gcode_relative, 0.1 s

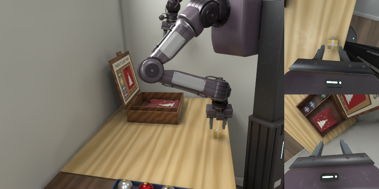R 574 42 421, 12 13 -98, 95 26 15, 56. L 78 119 65, 22 -17 -96, -61 -79 0, 47. Base. Camera -635 876 604, 84 -43 -33, -48 -88 -8

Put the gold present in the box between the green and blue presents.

T2 G91 G1 X-0.8 Y-0.6 Z-0.1
